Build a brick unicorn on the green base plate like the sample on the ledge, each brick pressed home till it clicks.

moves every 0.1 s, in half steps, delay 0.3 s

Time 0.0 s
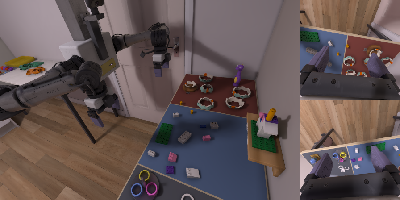C538 R447594349500600500544500590094e366560343 L506596429500600500544500590094e510562510

hold
B505500500
B516500500
B532500500
B546500500
B556500501
B559500501
B557500500
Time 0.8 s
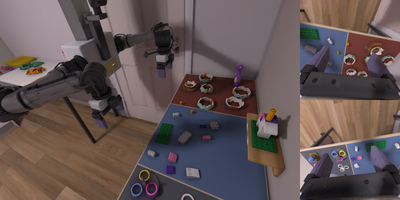C538 R457595344500600500544500590094e377560338 L516596424500600500544500590094e520562505

B549500500
B537500500
B521500500
hold
hold
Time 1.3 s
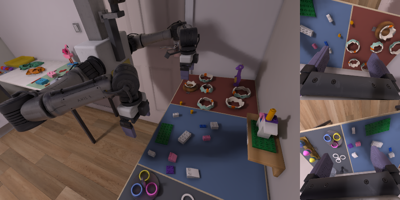C538 R483594332500600500543500590094e401560326 L542595412500600500543500590094e544562493

hold
hold
hold
hold
hold
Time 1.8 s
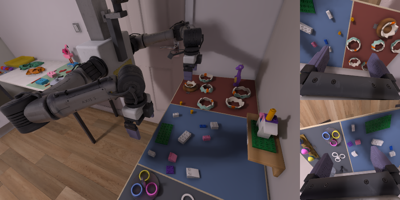C538 R483595331500600500543500590094e402560326 L542596412500600500543500590094e545562492

R499516503500484500460 L497482499
R501534504500468500460 L497458497
R500556506500450500460 L493432494500502500500
R498568507500438500460 L492416495e482450487
R499574509500430500466 L492408495500502500500e475428490
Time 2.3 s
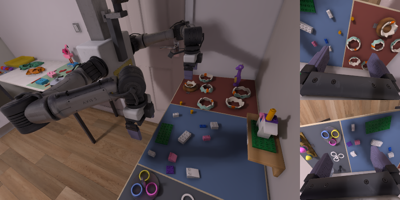C538 R483598332500600500533500594089e402562325 L542592411500600500543500590094e545560492

R499574509500430500500 L492406495500502500500e472426489
R499574509500430500500 L491406493500504500500e467426487
R498574507500430500500 L491406493e463430486
R499574509500430500500 L491408493500502500500e456428485
R499574509500430500500 L491406493500502500500e453432483
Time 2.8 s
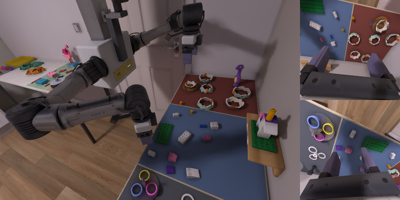C538 R483616334500600500474500597046e402567324 L540569410500600500546500589094e538544489

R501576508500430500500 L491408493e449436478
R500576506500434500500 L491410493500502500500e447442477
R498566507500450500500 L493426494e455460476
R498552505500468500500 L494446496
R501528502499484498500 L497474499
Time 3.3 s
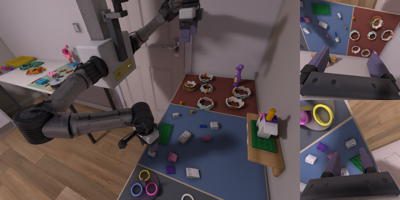C538 R483636336499600500423500564046e404573324 L537545408499600500547500588094e526527484

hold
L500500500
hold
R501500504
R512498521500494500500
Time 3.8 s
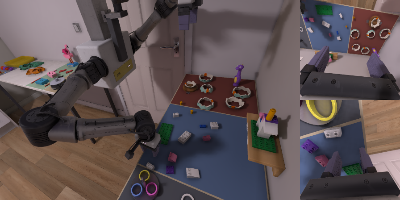C538 R483643337500600500414500551046e405575324 L537537408500600500547500588094e522523481

R524498542500486500500
R542496567500478500500e556488502
R553496585500474500500e577482507
R557494594500472500500
R555494595501470502500
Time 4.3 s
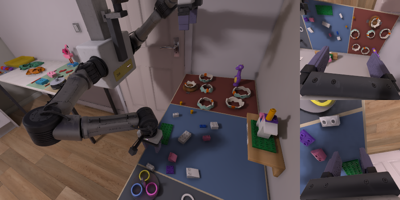C538 R488643344500600500410500543046e412574324 L536537408500600500547500588094e522523481

R555494595503470501500
R556496592502472499500
R558496593500472500500e593494531
R557496594500470500500e593490538
R557498594500470500500e594492546
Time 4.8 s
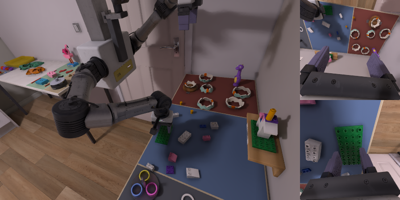C538 R503641368500600500402500519046e435572328 L537537408500600500547500588094e521524481

R553502589500472500500e583500546
R541508570500478500500e566508539
R528514545502486499500e542508527
R512512521
R502506506500498500500
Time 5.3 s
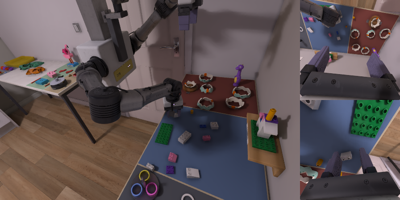C538 R517642391499600500400499494046e458571339 L537537408500600500547500588094e521524481

R500500500
hold
R502502499
R500518500
R500534500500500500460
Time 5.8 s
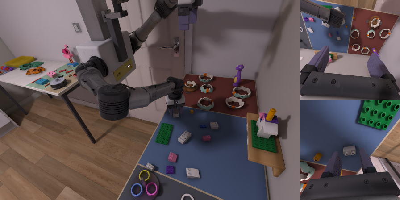C538 R518643394500600500400500491046e461572341 L537537408500600500547500588094e522524481

R500532500500500500460
R500518500499500498460
hold
hold
R500500500500500500463
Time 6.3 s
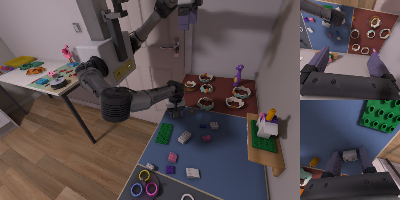C538 R519649394500600500400500491041e462575341 L537537408500600500547500588094e522524481

hold
hold
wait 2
R495482493500504500500
R487464483500510500500
R471460462500524500500
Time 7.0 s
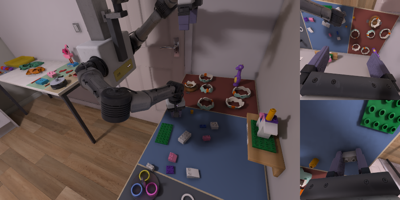C538 R519649394500600500400500491030e462575341 L537537408500600500547500588094e522524481

R454470440501538502500
R445486427501546502500e422488457
R445502427500548500500e424496462
R456516446500538500500
R472520466500524500500
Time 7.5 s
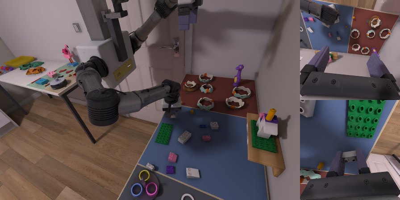C538 R510641382500600500401500516030e449571334 L537537408500600500547500588094e522524481

R488514485
hold
hold
R500504500
R500508500
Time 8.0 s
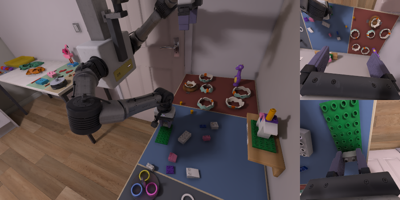C538 R503645374500600500406500534030e440572330 L537537408500600500547500588094e521524481

R500508500
R500506500500502500500
R500504500
R500504500500500500500
R500504500
R500506500
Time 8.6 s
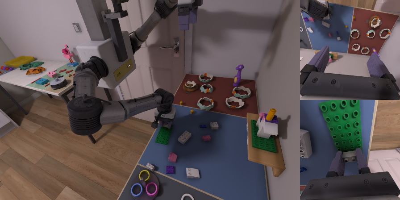C538 R503646374500600500406500535030e440573330 L537537408500600500547500588094e521524481

R500510500
R500514500
R500514500
hold
hold
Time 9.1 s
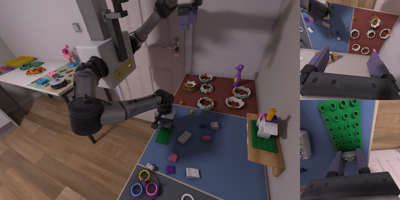C538 R503647374500600500406500535030e440574330 L537537407500600500547500588094e521524481

R500506500500500500513
R500502500
hold
hold
hold
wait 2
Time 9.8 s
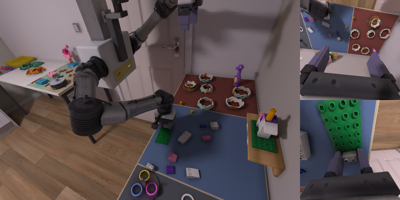C538 R503648374500600500406500535043e440574330 L537537408500600500547500588094e521524481

R500498500
hold
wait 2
R498480494
R494458485498502501503
R485448459496506501500
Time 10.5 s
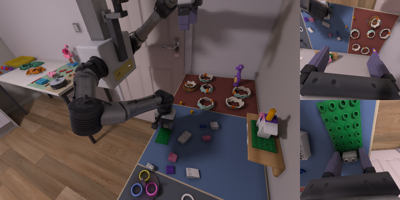C538 R503647374500600500406500535043e440574330 L537537408500600500547500588094e521524481

R475456433494510502500e445474484
R466474415493512503500
R463492407491512504500
R462504405491512505500
R464506404491512505500
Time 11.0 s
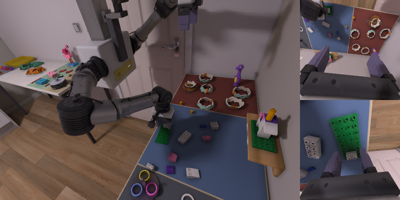C538 R499637364499600497408500539046e429569327 L537537408500600500547500588094e522523481

R464506404491514505500e448502492
R462506403491514504500e449502494
R462508405493512503500e451506495
R464512411493512505500e463508497
R473518429493510505500
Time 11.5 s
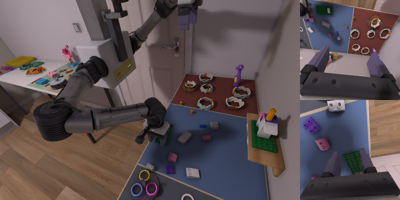C538 R489638340494599490413500550046e414571324 L537537408500600500547500588094e522523481

R483518455494506502500
R492514479
hold
hold
hold
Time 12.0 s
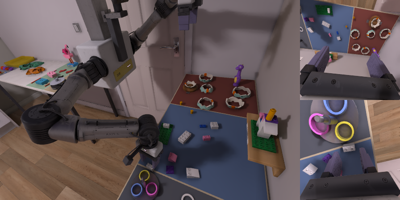C538 R482642322490599486417500556046e408573324 L537537408500600500547500588094e522523481

R500518500
R500536500500500500460
R500534500500500500460
R500518500500500500460
R500506500
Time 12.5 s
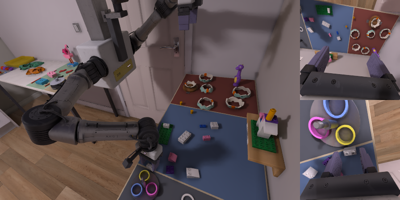C538 R482646321490598485417500556046e409574324 L537537408500600500547500588094e522523481

R500502500500500500460
hold
hold
hold
hold
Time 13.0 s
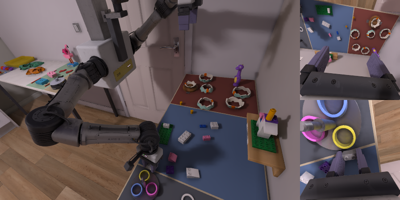C538 R482648321490598485417500556030e410575324 L537537408500600500547500588094e522523481

hold
R504484511500498500500
R511472528500496500500
R522470554500492500500
R530480574500488500500e540484504
R534486585500486500500
R535492587500486500500
R535496587503486501500
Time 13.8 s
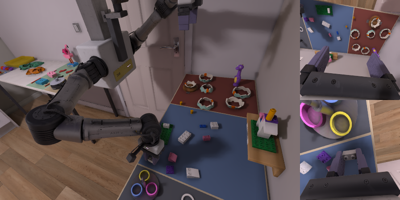C538 R486643331491598485415500552030e414572324 L536537408500600500547500588094e522523481

R535498587503484501500
R535498587500484500500e568488517
R533502584500486500500
R526510565500490500500
R516516543502494499500
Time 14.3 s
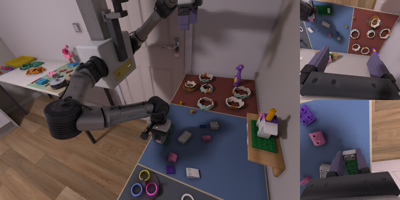C538 R496642356493598483408500539030e429570327 L537537408500600500547500588094e521524481

R508512521
R502504506500498500500
hold
hold
R500504500
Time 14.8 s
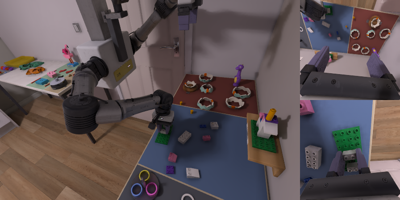C538 R499644364494598484406500535030e438571329 L536537408500600500547500588094e521524481

R500508500
R499508498
R499504498
R500504500
R500504500
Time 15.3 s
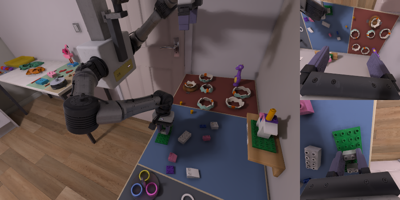C538 R499645363494598484406500535030e438571329 L537537408500600500547500588094e521524481

R500506500
R500508500
R500514500
R497520499
R497518499
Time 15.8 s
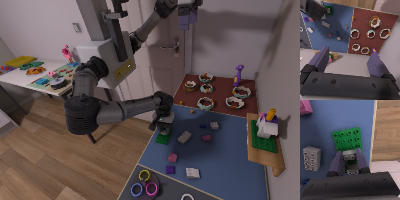C538 R499646364494598483406500535030e438572329 L537537408500600500547500588094e521524481

hold
hold
R500508500500500500515
R500502500
hold
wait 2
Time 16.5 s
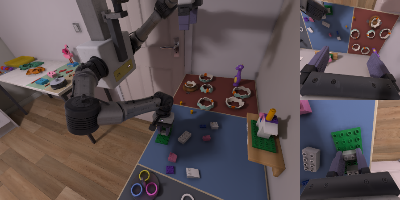C538 R499647364494598483406500535030e438572329 L537537408500600500547500588094e521524481

hold
R500498500
hold
hold
hold
R502480499
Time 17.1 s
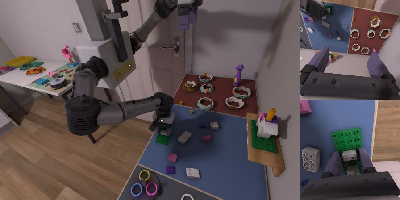C538 R499647364494598483406500535045e438572329 L537537408500600500547500588094e521524481

R506460498502504499500
R521444492506512498500
R539446485507522497500e506474504
R561466479511532494500e523484511
R576496474512540493500
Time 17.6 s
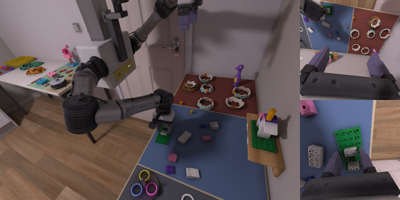C538 R501640363494599485407500538045e437570329 L536537408500600500547500588094e521524481

R579522472514542491500
R576530474514542491500
R557532481510532492500
R536530489504520494500
R515520494
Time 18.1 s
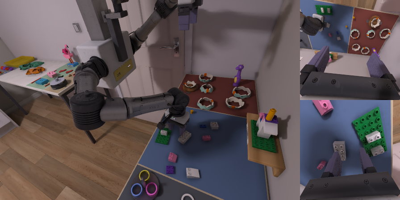C538 R521640356498600499428499569045e445571332 L537537408500600500547500588094e521524481

R504508499
hold
hold
R500522500
R500540500500500500460
R498538501500500500460
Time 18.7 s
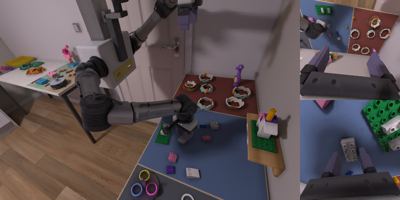C538 R524643354500600500431500573045e448574333 L537537408500600500547500588094e521524481

R501518502500500500460
R502506499e505496502
R502500499500500500461
hold
hold
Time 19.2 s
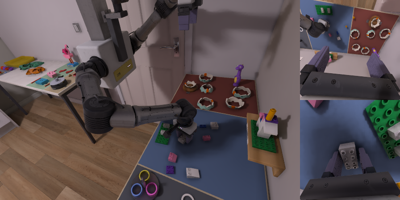C538 R524650355500600500431500573031e449577334 L536537408500600500547500588094e522523481

R498500501
hold
hold
hold
R489480506500494500500
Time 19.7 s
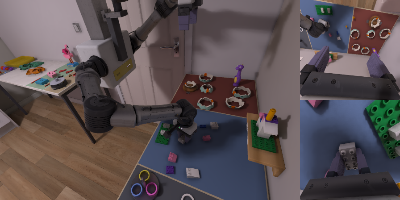C538 R524649355500600500432500573030e449577334 L537537408500600500547500588094e522523481

R475458514500486500500
R450442527500472500500
R428444542500458500500
R413456552501450502500e440472477
R411476554501450502500e446480482
R436506539501462502500
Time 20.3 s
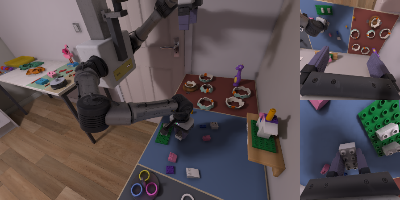C538 R517641359500600499422501562030e441572330 L537537408500600500547500588094e522523481

R467528521501480502500
R488526507501492502500
R499512503
hold
hold
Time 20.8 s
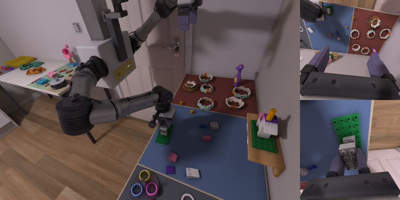C538 R501640369500600500406500535030e434571328 L536537408500600500547500588094e522523481

R500504500
R500508500
R500510500
R500506500
R500504500
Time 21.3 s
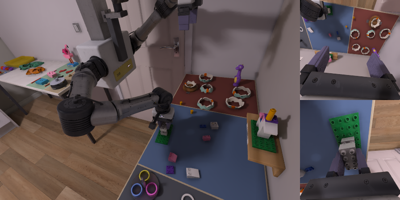C538 R501641369500600500406500535030e434572328 L537537408500600500547500588094e522523481

hold
R500504500
R500508500
R500514500
R498520501
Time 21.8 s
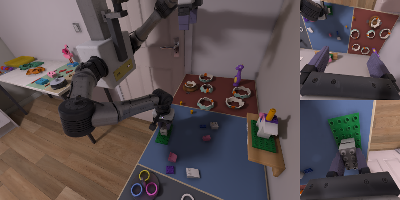C538 R501642369500600500406500535030e435572328 L537537408500600500547500588094e522523481

R498520501
R498516501
hold
hold
R500508500500500500511
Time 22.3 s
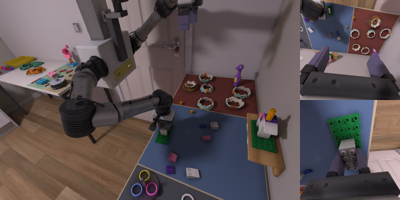C538 R501643369500600500406500535030e435573328 L537537407500600500547500588094e522523481

R500502500
hold
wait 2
R500500500
hold
hold
